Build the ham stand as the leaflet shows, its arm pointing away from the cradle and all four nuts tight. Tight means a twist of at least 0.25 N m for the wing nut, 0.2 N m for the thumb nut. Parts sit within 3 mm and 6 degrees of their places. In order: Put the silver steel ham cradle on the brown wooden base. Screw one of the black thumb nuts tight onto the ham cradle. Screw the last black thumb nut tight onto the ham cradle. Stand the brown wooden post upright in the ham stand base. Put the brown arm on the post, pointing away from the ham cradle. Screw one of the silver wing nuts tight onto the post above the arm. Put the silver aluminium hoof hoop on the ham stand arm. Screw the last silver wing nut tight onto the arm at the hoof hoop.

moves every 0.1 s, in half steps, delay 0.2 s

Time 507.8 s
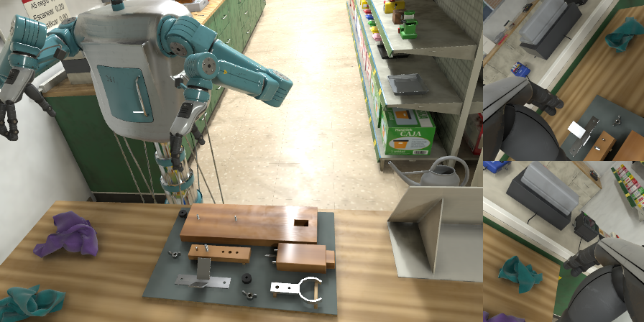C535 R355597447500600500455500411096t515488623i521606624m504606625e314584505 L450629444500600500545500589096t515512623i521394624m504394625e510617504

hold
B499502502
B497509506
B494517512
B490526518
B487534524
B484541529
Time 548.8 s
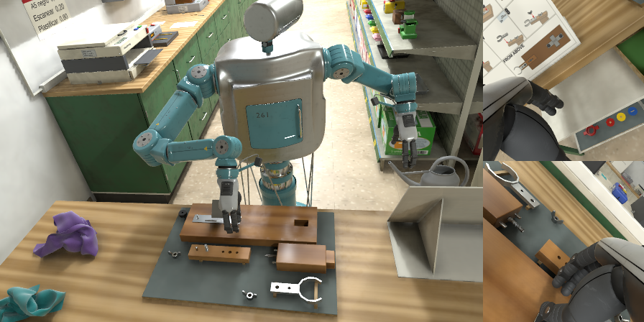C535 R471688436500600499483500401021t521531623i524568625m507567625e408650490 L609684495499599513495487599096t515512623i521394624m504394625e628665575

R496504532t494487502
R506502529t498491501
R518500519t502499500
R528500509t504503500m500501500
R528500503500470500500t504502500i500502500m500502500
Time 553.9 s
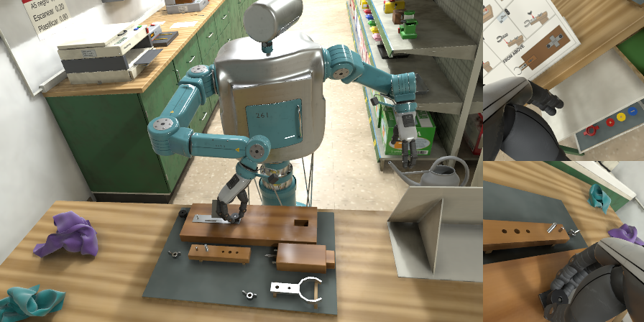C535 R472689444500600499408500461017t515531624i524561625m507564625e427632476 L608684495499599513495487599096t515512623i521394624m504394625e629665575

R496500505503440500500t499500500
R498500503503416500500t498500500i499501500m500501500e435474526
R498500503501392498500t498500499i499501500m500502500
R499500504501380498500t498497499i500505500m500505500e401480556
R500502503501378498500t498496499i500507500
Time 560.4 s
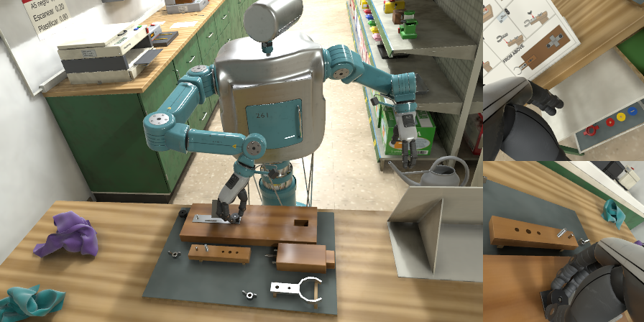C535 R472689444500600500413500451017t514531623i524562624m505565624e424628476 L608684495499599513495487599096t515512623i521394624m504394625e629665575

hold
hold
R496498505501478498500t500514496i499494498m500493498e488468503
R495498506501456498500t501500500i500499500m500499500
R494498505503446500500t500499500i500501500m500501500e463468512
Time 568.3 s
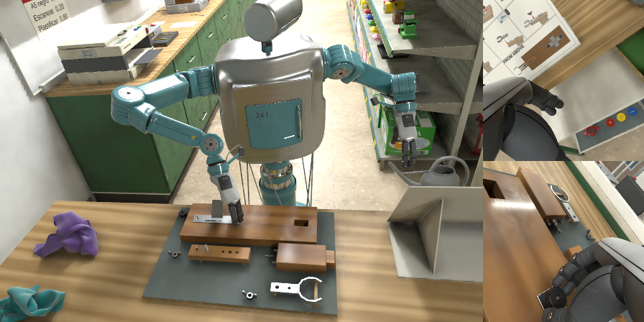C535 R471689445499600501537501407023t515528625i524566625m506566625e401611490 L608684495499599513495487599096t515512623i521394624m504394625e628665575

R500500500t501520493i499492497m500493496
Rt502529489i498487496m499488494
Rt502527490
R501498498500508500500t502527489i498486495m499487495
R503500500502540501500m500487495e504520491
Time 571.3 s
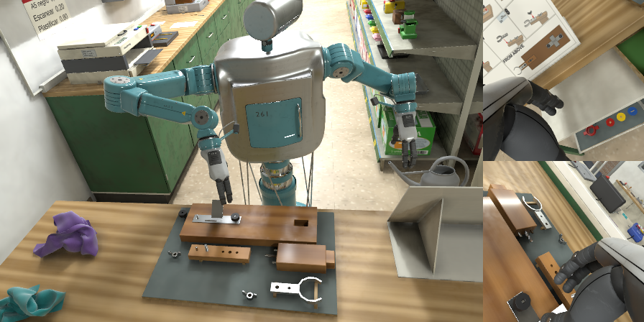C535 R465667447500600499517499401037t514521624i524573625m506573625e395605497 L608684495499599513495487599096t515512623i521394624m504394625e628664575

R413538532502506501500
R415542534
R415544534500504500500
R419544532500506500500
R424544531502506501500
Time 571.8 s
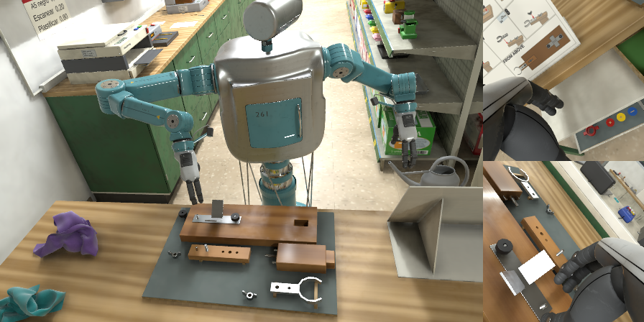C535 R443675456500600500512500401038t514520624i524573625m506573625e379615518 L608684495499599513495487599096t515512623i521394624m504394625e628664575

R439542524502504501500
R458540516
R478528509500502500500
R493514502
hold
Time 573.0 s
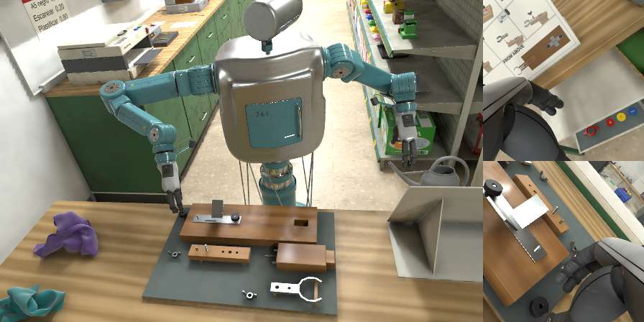C535 R427688463500600500508500400038t514520624i524573625m506573625e373625538 L608684495499599513495487599096t515512623i521394624m504394625e628664575

R500532500
R500524500
R500512500
hold
hold
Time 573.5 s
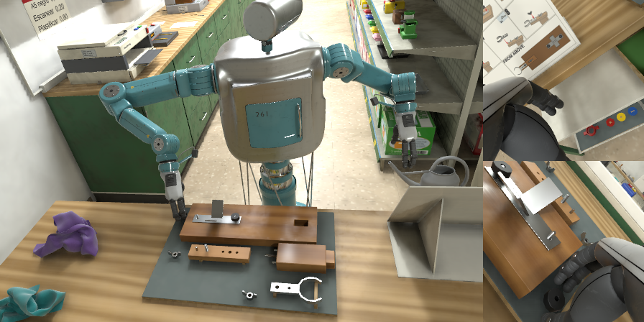C535 R427697463500600500508500400038t514520624i524573625m506573625e374625535 L608684495499599513495487599096t515512623i521394624m504394625e628664575

Rt501504500i500498500m500497500
Rt501509500i500492500m500491500
Rt500512500i500489500m500488500
Rt500510500i500489500m500489500
Rt500502499i500501500m500499499
Rt501508497i499500499m500498497
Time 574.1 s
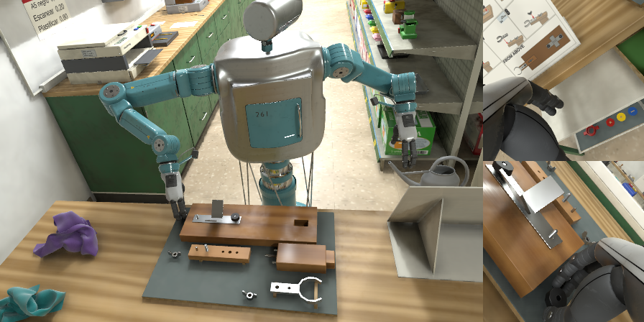C535 R427697463500600500508500400021t515528625i524565625m506565626e374625535 L608684495499599513495487599096t515512623i521394624m504394625e628664575

Rt502515495i499497498m500495496
Ri499494498m500493497
Rt501514496i499493498m500491497
Ri499493498
hold
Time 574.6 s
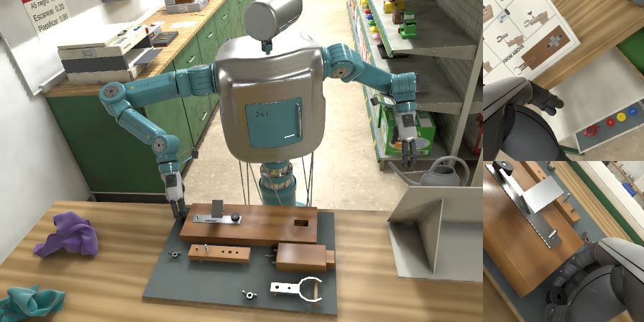C535 R427697463500600500508500400019t516531624i523566625m506565625e374625535 L608684495499599513495487599096t515512623i521394624m504394625e628664575

hold
R500478500
R501456498500498500500
R504446498500486500500
R508448493500470500500
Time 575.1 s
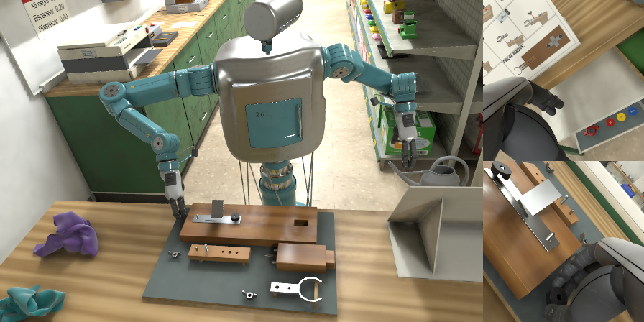C535 R427694463500600500508500400019t516530624i523565625m506565625e374625535 L608684495499599513495487599096t515512623i521394624m504394625e628664575

R511458488500456500500
R514468485500446500500
R518478483500442500500
R522482481500440500500
R524488481500440500500
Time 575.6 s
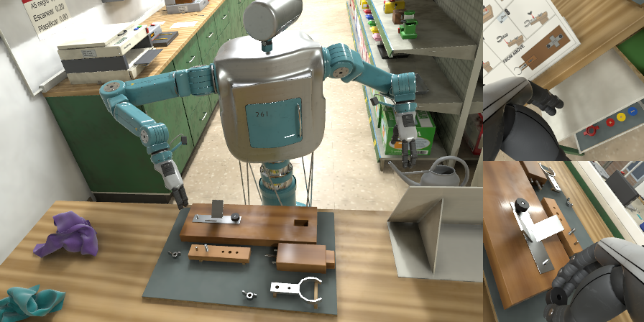C535 R430683460500600500542500409019t516530624i523565625m506565625e373624538 L608684495499599513495487599096t515512623i521394624m504394625e628664575

R526494479500442500500
R524498478500442500500
R524500478500440500500
R526500479500440500500
R526502479498442499500
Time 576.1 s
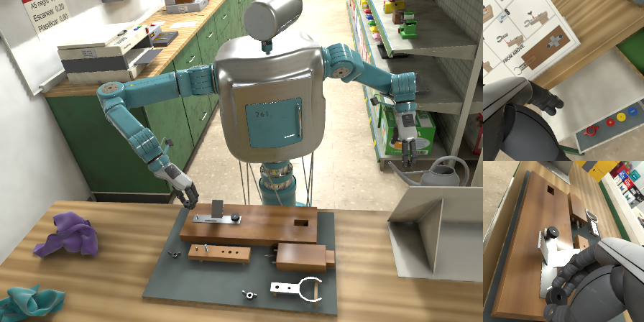C535 R436681455500600500582500443019t516530624i523565625m506565625e376621527 L608684495499599513495487599096t515512623i521394624m504394625e628664575

R522510481498450499500
R518516486500460500500
R510512493500478500500
Rt500514496
Rt499511497i500496499m500493498
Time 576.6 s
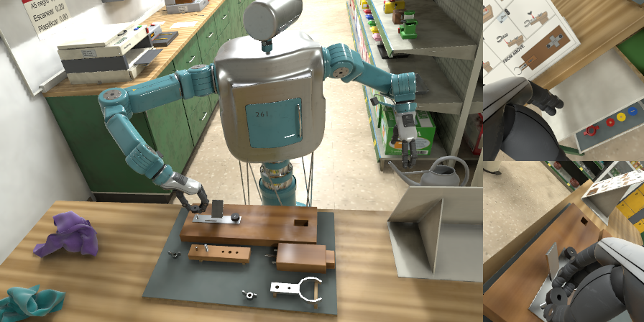C535 R442683450500600500599500485019t516530624i523565625m506565625e382621512 L608684495499599513495487599096t515512623i521394624m504394625e628664575

Rt499509498i500497500m500495499
hold
R500502500m499494498
R497504500
R497506500499498502500e502494494
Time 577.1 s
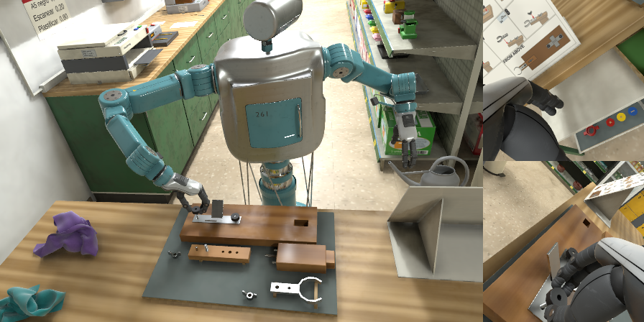C535 R442683450500600500599500485020t515530624i524565625m507566626e382621511 L608684495499599513495487599096t515512623i521394624m504394625e628664575

R500508500t501510497i499495498m500492497
R500506500
R500504500
R499506502
R502506501
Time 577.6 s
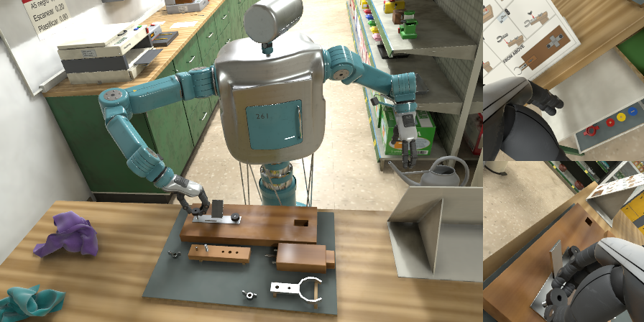C535 R441685450500600499599500486019t515530624i524564625m506565625e383620510 L608684495499599513495487599096t515512623i521394624m504394625e629666574

R500508500
R500508500
R500510500t502513497i500497500
R500500500t502515496i500496500m500492498
hold
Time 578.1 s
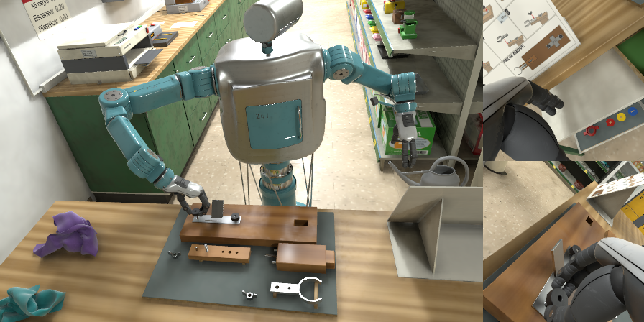C535 R441686450500600499599500486019t515529624i523563624m506564625e383621510 L608684495499599513495487599096t515512623i521394624m504394625e629665574

Rt501513496i499494498
hold
hold
hold
Rt501510497i499496499m499492497
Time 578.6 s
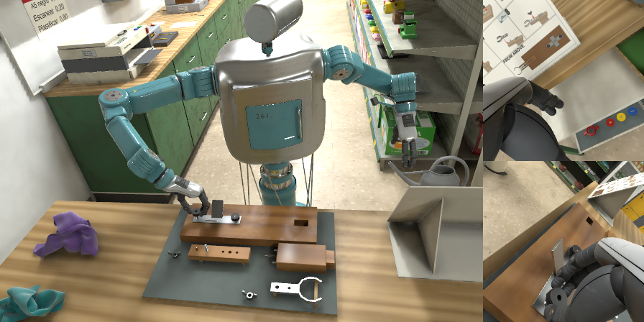C535 R441686450500600499599500486019t515530624i524564625m507565626e383621510 L608684495499599513495487599096t515512623i521394624m504394625e629665574

R500502500
R500504500
R497506500
R497506500
R500506500
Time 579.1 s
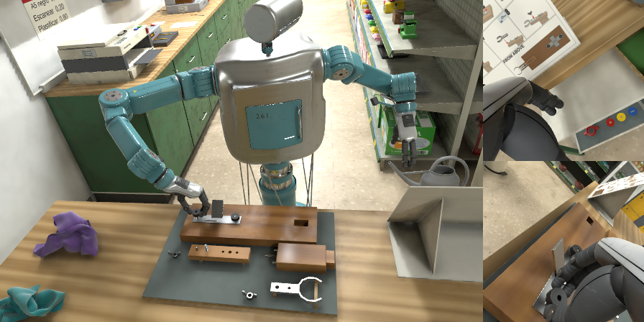C535 R442686450500600499599500486019t516530624i524564625m506565626e383621510 L608684495499599513495487599096t515512623i521394624m504394625e629665574

R500506500t500512497i500495499m500492497
Rt500513497
R500504500t500511497i499496499m500493497
Ri499496499
R498504499
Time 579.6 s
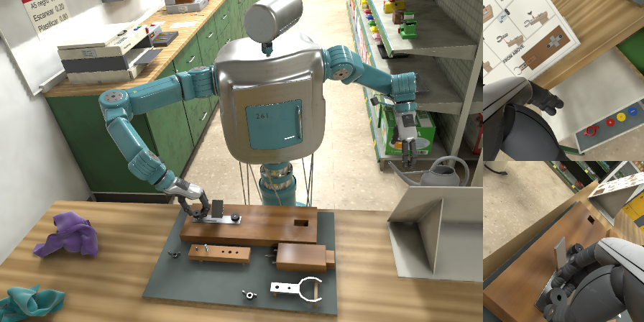C535 R441687450500600499599500486019t516530624i524564625m506565626e383621510 L608684495499599513495487599096t515512623i521394624m504394625e629665574

R497504500
R499506502
R498506499t500512497i499494499m500491497
R498506499t500513496i499493498
Rt500515496m500490497
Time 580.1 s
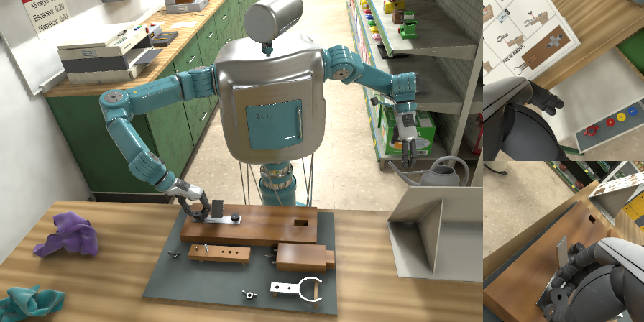C535 R442688450500600499599500486019t516531624i524565625m506565625e383622510 L608684495499599513495487599096t515512623i521394624m504394625e629665574

hold
R497502500m499490496
hold
R497502500
R498500499
hold
R500502500
hold
R500504500
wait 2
R501504498
R500502497
R498500496
hold
R498498496
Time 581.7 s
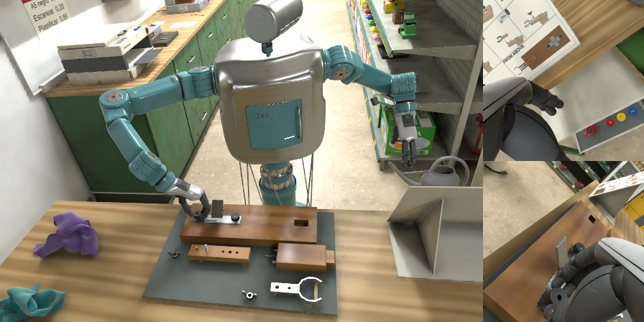C535 R442688450500600499599500486019t516530624i524564625m506564625e383622510 L608684495499599513495487599096t515512623i521394624m504394625e629665574

R498500499
hold
R500502500
R500504500
R498506499
hold
R497504498
R494500498
R497500500
R500502500
R500504500
R500506500
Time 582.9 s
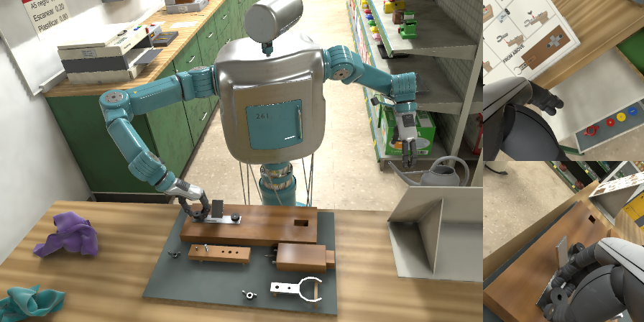C535 R442688450500600499599500486018t516531624i524564625m506565625e383622510 L609684495499599513495487599096t515512623i521394624m504394625e629665574

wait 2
R497504500
R498502503
hold
R500500503
R499500502
hold
R500504500
hold
R500506500
R499506502
R502504501
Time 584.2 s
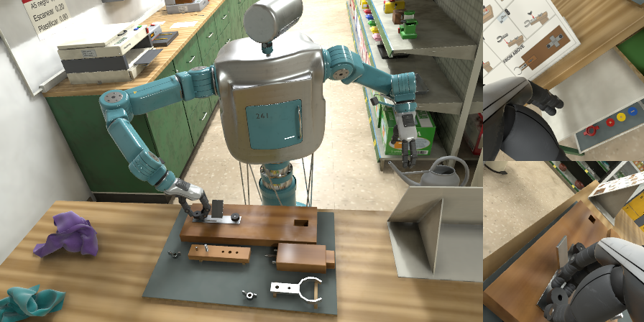C535 R442688450500600499599500486018t515531624i524564625m506565625e383622510 L608684495499599513495487599096t515512623i521394624m504394625e629665574

R502502501
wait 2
R500504500
hold
R503504500
R504502498
Rt500516495m500491497
R502502497
R504498495
R501500498
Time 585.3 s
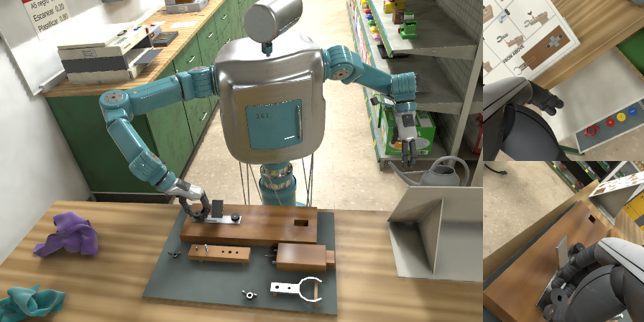C535 R442688450500600499599500486018t515530624i524563625m506564625e383622510 L608684495499599513495487599096t515512623i521394624m504394625e629665574

hold
R501502498
R500504500
hold
R501504498
R501502496
R499500494
R498502499
hold
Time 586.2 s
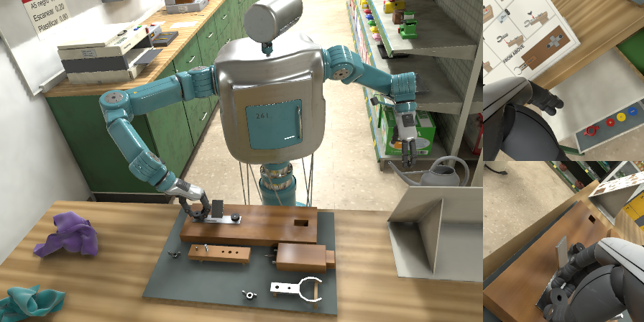C535 R442688450500600499599500486018t516530624i524564625m506564625e383622510 L608684496499599513495487599096t515512623i521394624m504394625e629665574

R500504500
R500506500
hold
R498504496
R495502496
R496502495t498516494m500492497
R495500494
R494500498
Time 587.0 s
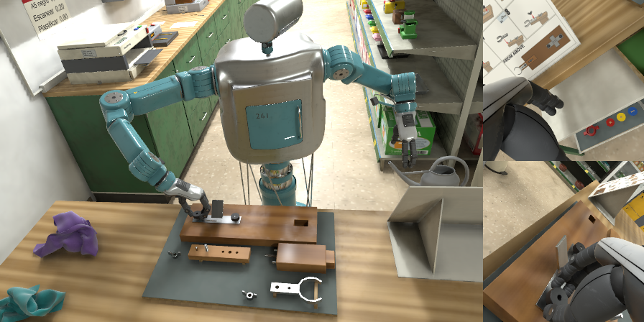C535 R442688450500600499599500486018t516530624i524564625m506564625e383622510 L608684496499599513495487599096t515512623i521394624m504394625e629665574

R497500500
R499502502t498514496i498492498m500490497
R497504500
R498506499502500501500
R498508499
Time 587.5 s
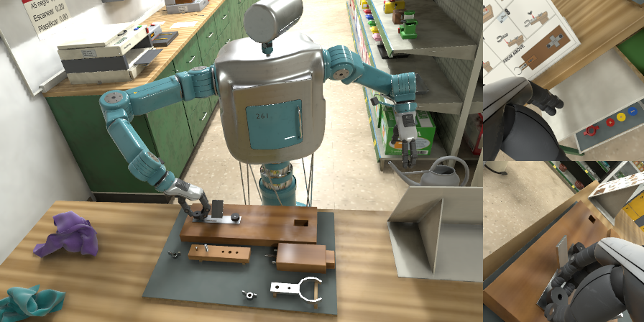C535 R441688450500600499599500486018t515531624i524565625m506566625e383622510 L608684495499599513495487599096t515512623i521394624m504394625e629665574

R497506498
R494504498
R494502501
R497502500
R499504502
R499506502
hold
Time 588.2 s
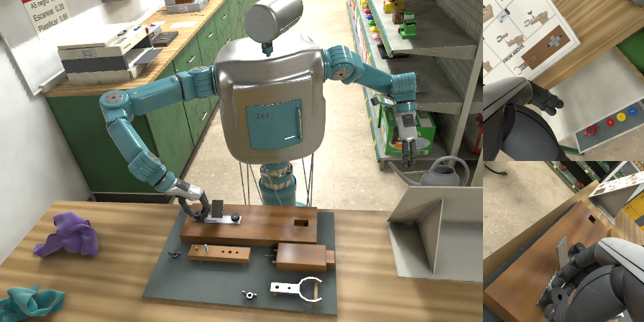C535 R441688450500600500599500486019t515531624i523565625m506566626e383622510 L609684495499599513495487599096t515512623i521394624m504394625e629665574

R497506500
R496504502
R494504501
R497504500
hold
R499506502t501514496m500489496
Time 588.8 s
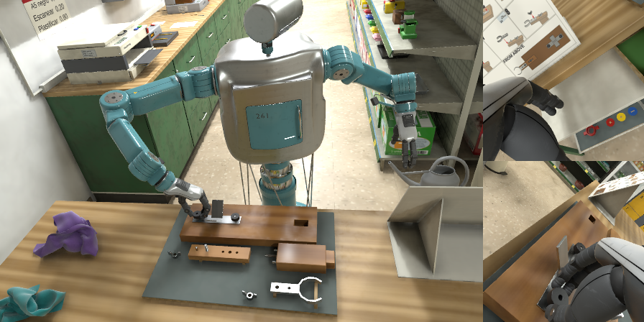C535 R441688450500600500599500486018t514531624i523564625m506566626e383622510 L609684495499599513495487599096t515512623i521394624m504394625e629665574

hold
R499508502
R496506502
R498504503
hold
R500504503
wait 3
R499502504t502515495
hold
hold
R500504503
R502506501
hold
R500506503
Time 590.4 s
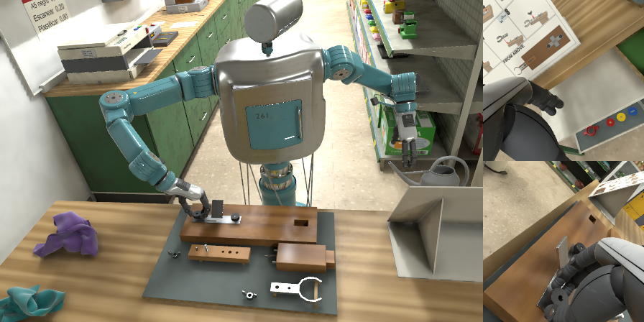C535 R442688450500600499599500486018t515530624i523563625m507565625e383622510 L608684495499599513495487599096t515512623i521394624m504394625e629665574

R499504504
R502502504
hold
R502504501
hold
R500506503
hold
R503502502
hold
R502504501
hold
R502506501
hold
R503502502
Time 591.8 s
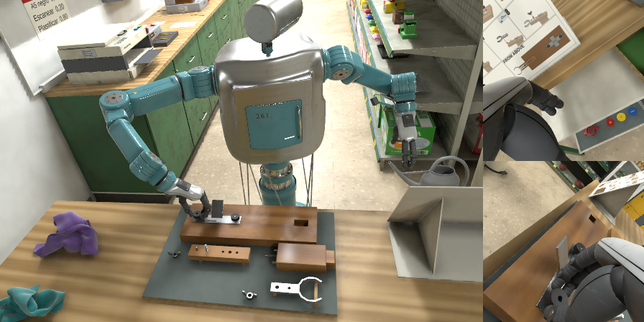C535 R442688450500600500599500486018t515530624i523563625m507564625e383623510 L608684495499599513495487599096t515512623i521394624m504394625e629665574

R502500501
Rt502517495i500496499m499492497
R500504500
hold
R502506501
hold
R502504497
R503502500
R500502500
hold
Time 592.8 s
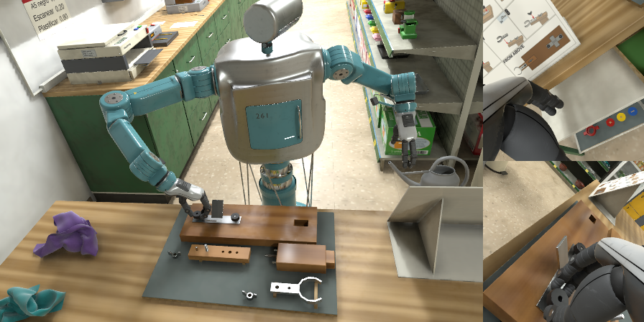C535 R442688450499600500599500486018t515529624i524563625m506564625e383623509 L608684495499599513495487599096t515512623i521394624m504394625e629665574

hold
R500504500
hold
R502502497
R502500494
hold
R499498494
R500498497
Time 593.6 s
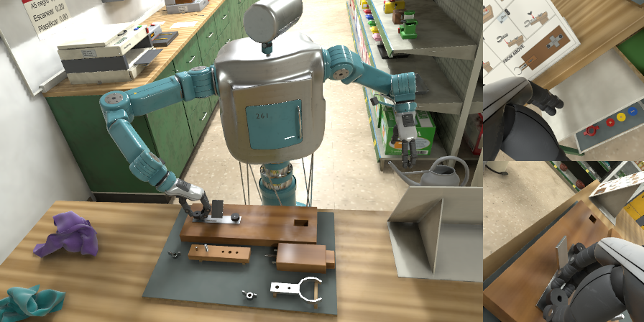C535 R442688450499600500599501486018t516529624i524563625m506564625e383623509 L608684495499599513495487599096t515512623i521394624m504394625e629665574

R500502497
hold
R498504499
hold
R500504497
R498502496
hold
R497502498
R497504500
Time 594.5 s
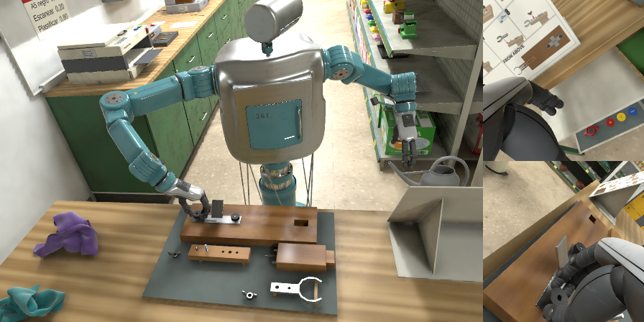C535 R442688450500600500599500486018t516530624i524563625m506564625e383623509 L608684495499599513495487599096t515512623i521394624m504394625e629665574

hold
R498506499
R497504498t499516495i499494498
R494502495
R498502499
hold
R501504498
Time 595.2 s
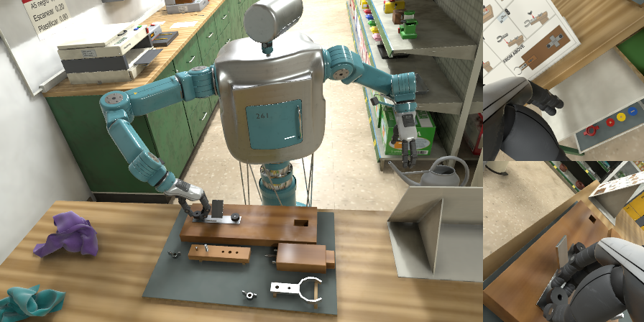C535 R442688450500600500599500486018t516531624i524564625m506565625e383623509 L609684495499599513495487599096t515512623i521394624m504394625e629665574

R500506497
R498506499
hold
R497502498
hold
R498504499
hold
R498506499
hold
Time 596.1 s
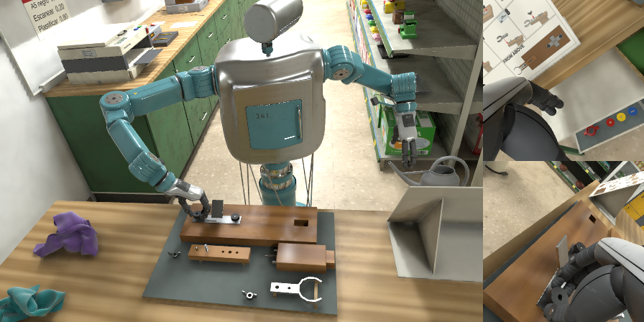C535 R442688450500600500599500486018t516531624i524564625m506565625e383623510 L608684495499599513495487599096t515512623i521394624m504394625e629665574

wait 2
R497504500500534500500i499493498m500490497
R497502500500568500500t499516495
R499502502500582500500
R499502502500580500500m500489496
R499502502500576500500
R499502502500574500500
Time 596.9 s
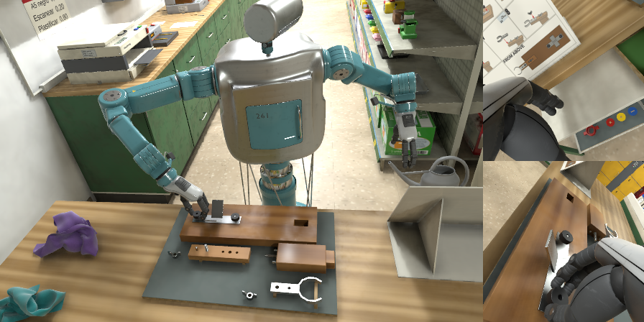C535 R442688450499600500587501450018t515531624i524564625m506565626e379623516 L609684496499599513495487599096t515512623i521394624m504394625e629665574

R499502502500578500500e499520504
R500502500500582500500
R500502500498588499500e512526474
R500502500498602499500
R498502496498600499500t501510497i499496499m499492497
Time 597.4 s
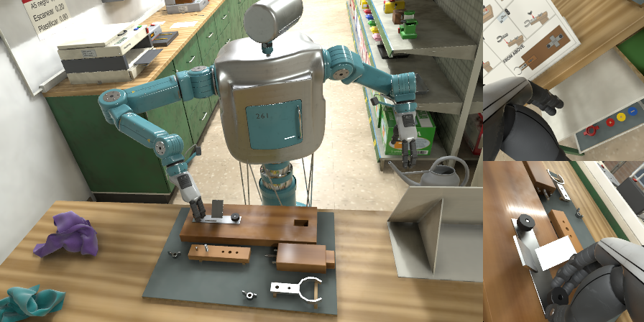C535 R442688450499600501534501406018t514531624i524564625m507566626e378625519 L608684495499599513495487599096t515512623i521394624m504394625e629665574

R494502491499560502500t500502500i500499500m500498500
R496502485499522502500t500500499i500501500m500501500
R507502480t500500499i500503500m500503500
R516502475t500502499i500504500m500504500
R516502472i500502500
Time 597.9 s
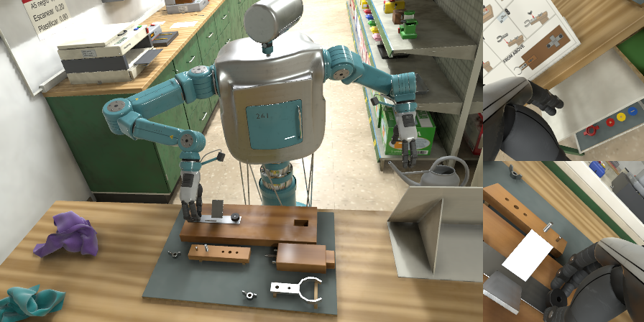C535 R442688449500600500473500404022t514527625i524563625m507565626e384629508 L609684496499599513495487599096t515512623i521394624m504394625e629665574

R507500470500500500500t502507499
R493500472t501509499
R480500477t500509499
R470498487t498509498
R465498496
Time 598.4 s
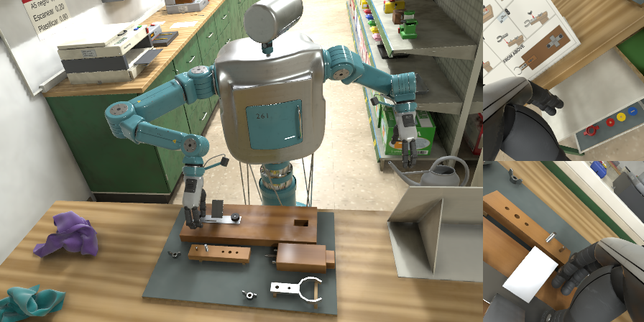C535 R445689443500600501473501404028t516524624i524566625m507568626e388629503 L609684495499599513495487599096t515512623i521394624m504394625e629665574

R464500508t493503499
R468502519t493498500
R481504526t494495501
R494502525t496494501
R506500522t498494501
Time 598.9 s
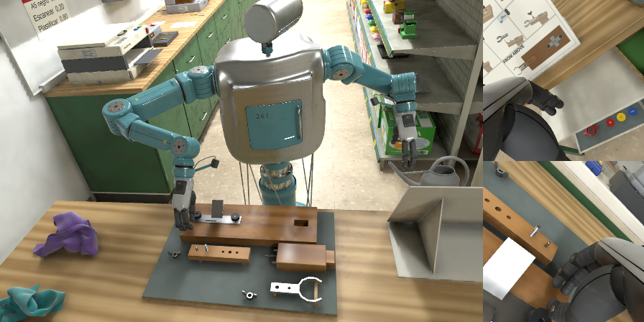C535 R437689443500600500472500404016t515536622i524566625m507568626e384629509 L608684495499599513495487599096t515512623i521394624m504394625e629666574

R516500519t502495501
R526500512i500501501e510496483
R532500501t504498501
R534498491t505499501
R530500480t507501501
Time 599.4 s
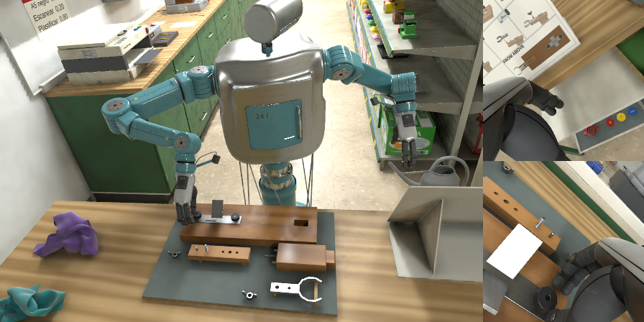C535 R439689449500600500473500404024t511528623i524566625m507568626e383629510 L608684495499599513495487599096t515512623i521394624m504394625e629665574

R520500473t508504501
R507498470t506507500
R492498474t503507499
R482500481t500505499
R473500490t499503499
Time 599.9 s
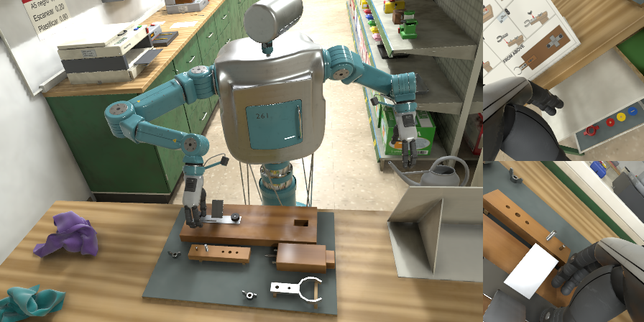C535 R445689444500600500473500404028t518525625i524567626m507568626e387629503 L608684495499599513495487599096t515512623i521394624m504394625e629665574

R467500498t496502499
R466502509t493500499
R468502519t492497500
R480504527t491493501
R493504530t493490502
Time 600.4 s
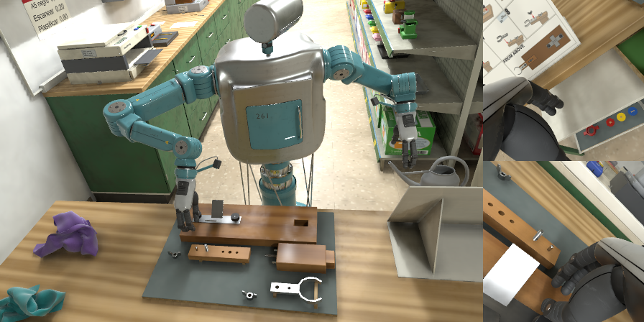C535 R439688442500600500473500404018t521535623i524567626m507568626e385629507 L609684495499599513495487599096t515512623i521394624m504394625e629665574

R508502526t496492502
R518500519t501496501m500499500
R527500510t503499501
R529500502t503501500
R532500491t504501500e517496470
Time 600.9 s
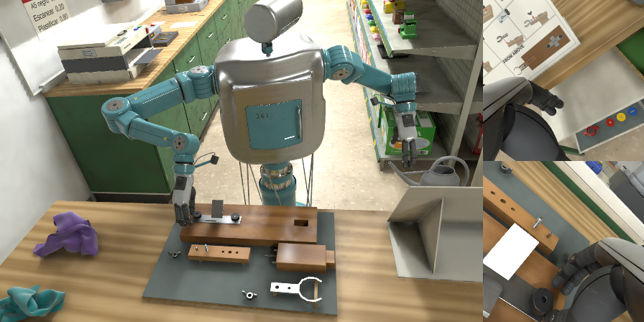C535 R438689448500600500473500404027t511525624i524567626m507568626e382629511 L608684495499599513495487599096t515512623i521394624m504394625e629665574

R529500482t505503500
R520500473t506505500
R509500472t505507499
R493500472t503508499
R486500479t501507498
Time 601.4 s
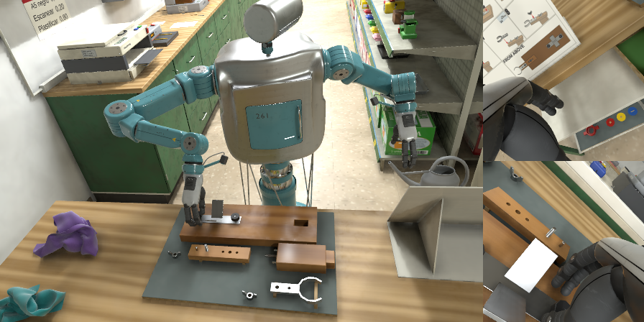C535 R445689446500600500473500404031t515521625i524567626m507568626e387629504 L609684495499599513495487599096t515512623i521394624m504394625e629665574

R488498489
Rt497503499
Rt496500500
Rt496499500
Rt495498501
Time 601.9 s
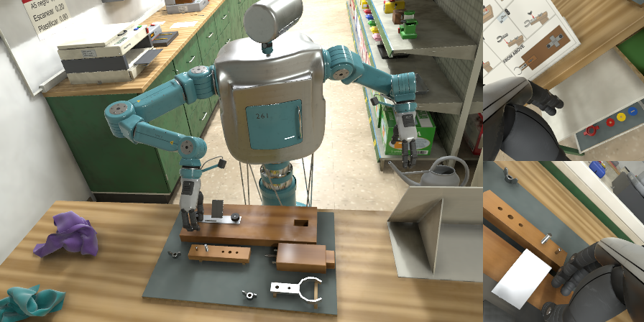C535 R443689441500600500473500404021t519531623i524567626m507568626e387629503 L608684495499599513495487599096t515512623i521394624m504394625e629665574

R489500502t495497501
R476498502t494496501
R467500508t493495500
R465502516t492493501
R475504526t492490501
R487504530t494488502
